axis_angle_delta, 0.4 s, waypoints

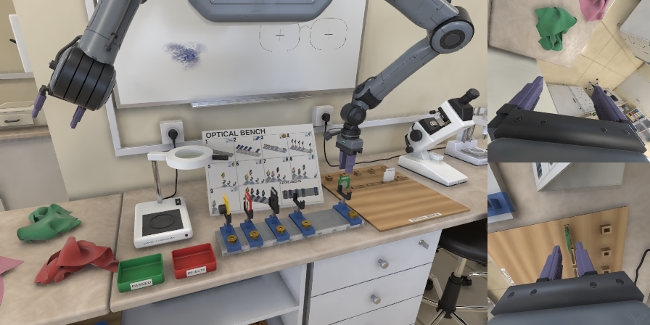R 190 -383 107, 0 0 -100, 99 16 0, 28. L 191 592 351, 0 57 -82, -48 72 50, 94. Base. Camera -766 142 562, 91 -13 -39, -14 -99 -2

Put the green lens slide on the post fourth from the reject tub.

right position: -0.1 0.0 -4.0; rotation: -0.65 -0.34 0.68 0.3
left position: 0.0 0.0 0.0
base: 0.0 0.0 0.0
